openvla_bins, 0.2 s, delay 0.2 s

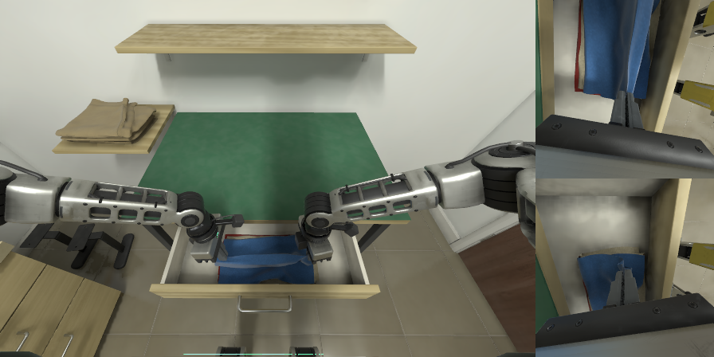R 122 216 561, 7 72 69, 20 67 -72, 2. L -127 217 562, 19 72 66, -6 68 -73, 2. Base. Head 0 50. Camera 1349, 0 -64 -77

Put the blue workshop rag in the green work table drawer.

128 140 130 120 128 128 0 129 139 130 120 129 129 5 128 128 128 128 128
